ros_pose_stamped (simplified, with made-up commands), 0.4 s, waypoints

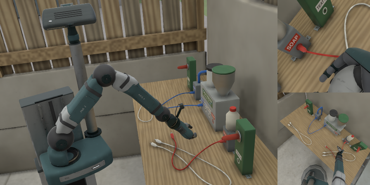R 140 651 934, -45 75 -48, 77 6 -63, 13, tips 15 27 124, 15 67 125, 7 43 74. Base. Camera 1192 -109 1780, -83 37 -42, 45 88 -11
pose: {position: {x: 0.1398, y: 0.6511, z: 0.9338}, orientation: {x: -0.682, y: -0.524, z: -0.058, w: 0.507}}
gripper: {position: 0.0132}
thumb: {thumb_x: 0.0150, thumb_y: 0.0270, thumb_z: 0.1241}
index: {index_x: 0.0152, index_y: 0.0670, index_z: 0.1255}
middle: {middle_x: 0.0067, middle_y: 0.0433, middle_z: 0.0739}
base: {forward: 0.0000, left: 0.0000, turn_left: 0.000}

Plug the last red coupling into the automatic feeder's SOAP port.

pose: {position: {x: 0.0834, y: 0.6202, z: 0.9281}, orientation: {x: -0.548, y: -0.688, z: -0.090, w: 0.467}}
gripper: {position: 0.0129}
thumb: {thumb_x: 0.0152, thumb_y: 0.0272, thumb_z: 0.1240}
index: {index_x: 0.0151, index_y: 0.0667, index_z: 0.1254}
middle: {middle_x: 0.0066, middle_y: 0.0428, middle_z: 0.0734}
base: {forward: -0.0001, left: 0.0000, turn_left: 0.000}
